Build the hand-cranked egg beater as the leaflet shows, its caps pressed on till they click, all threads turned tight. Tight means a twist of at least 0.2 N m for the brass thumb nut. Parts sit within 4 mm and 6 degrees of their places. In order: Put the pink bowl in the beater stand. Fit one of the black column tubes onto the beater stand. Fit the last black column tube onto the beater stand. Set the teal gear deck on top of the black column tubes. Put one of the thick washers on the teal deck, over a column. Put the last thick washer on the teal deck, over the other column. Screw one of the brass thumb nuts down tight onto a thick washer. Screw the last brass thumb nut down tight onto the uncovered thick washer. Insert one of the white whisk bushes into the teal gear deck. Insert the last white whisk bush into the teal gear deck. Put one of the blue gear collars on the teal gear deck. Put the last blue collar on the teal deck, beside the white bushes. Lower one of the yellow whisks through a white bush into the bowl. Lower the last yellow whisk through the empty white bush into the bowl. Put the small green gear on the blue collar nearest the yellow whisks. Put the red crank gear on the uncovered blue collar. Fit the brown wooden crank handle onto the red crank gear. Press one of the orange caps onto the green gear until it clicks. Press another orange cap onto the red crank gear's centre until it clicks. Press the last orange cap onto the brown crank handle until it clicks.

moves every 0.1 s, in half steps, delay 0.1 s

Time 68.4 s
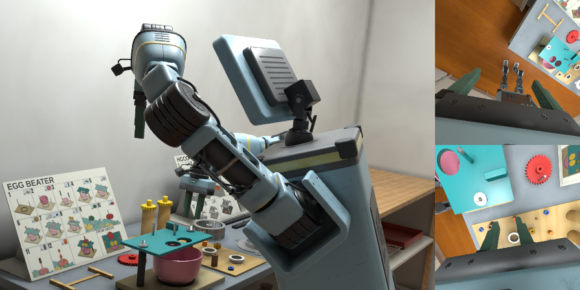C509 R492640747493599488414500552035e571577768 L464552609500600500526500597110e483531543

R497560594513454494500
R495564592515456496500
R497570582515460496500
R496566570512466500500
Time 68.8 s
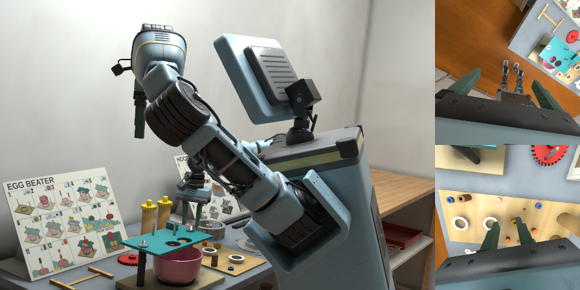C509 R491654767500600496402501521035e566580767 L464552609500600500526500597110e483531543

R497560548508476499500
R499548524506488501500
R499532508
R500516502502498500500
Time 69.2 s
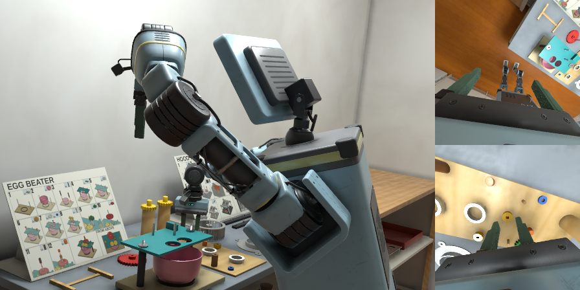C509 R491664774500600500400500510035e563583767 L464552609500600500526500597110e483531543

hold
hold
R500504500
R500520502
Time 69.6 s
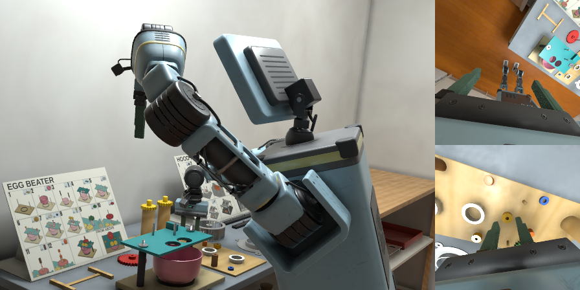C509 R491666774500600500400500509035e563583767 L464552609500600500526500597110e483531543

R500534502e488506498
R500536500e486506498
R500528500
R500518500
